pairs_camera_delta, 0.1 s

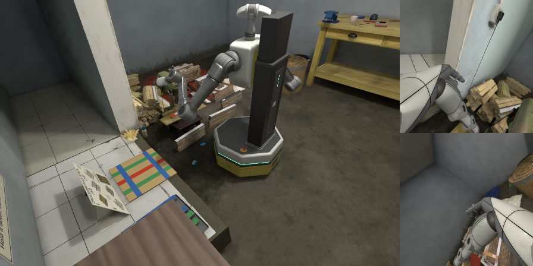R 480 -746 2054, -90 -26 35, 44 -58 69, 104, tips 9 -10 133, 25 112 135, 7 113 135, -11 113 131. L -319 -403 1778, -15 4 99, 97 -18 15, 74, tips 9 10 133, 17 -112 134, 6 -47 80, -10 -44 72. Base. Camera 1159, -5 -79 -61

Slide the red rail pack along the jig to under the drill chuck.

R: position x=+0 y=+0 z=+0 rotation rx=+0.1 ry=-0.1 rz=+0.1 | L: position x=+0 y=+0 z=+0 grip=-1 thumb thumb_x=+0 thumb_y=+0 thumb_z=+0 index index_x=+1 index_y=+0 index_z=+1 middle middle_x=+0 middle_y=+0 middle_z=+0 ring ring_x=+0 ring_y=+0 ring_z=+0 | base forward=+0 left=+2 turn_left=-0.7
